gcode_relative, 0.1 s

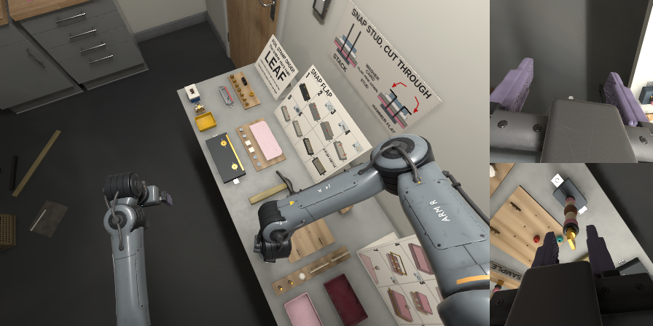R 230 -88 208, 1 0 -100, 27 96 0, 38. L 420 260 264, 0 0 -100, 0 -100 0, 94. Base. Camera 215 -9 1043, 36 -6 -93, -17 -99 0

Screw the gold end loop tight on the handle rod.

T1 G91 G1 X0.0 Y0.0 Z0.0 A0.0 B0.0 C12.0 S38.4
